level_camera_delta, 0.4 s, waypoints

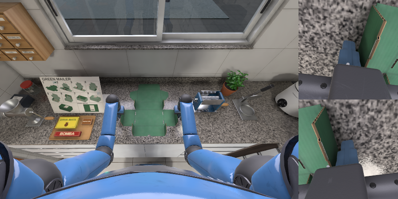R 227 819 407, 0 100 0, 100 0 1, 0. L -228 818 403, 0 100 0, 100 0 1, 0. Base. Head -1 56. Camera 850, 0 82 57, 100 0 0

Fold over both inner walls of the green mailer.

R489520501500500500501 L511521502 B500500500
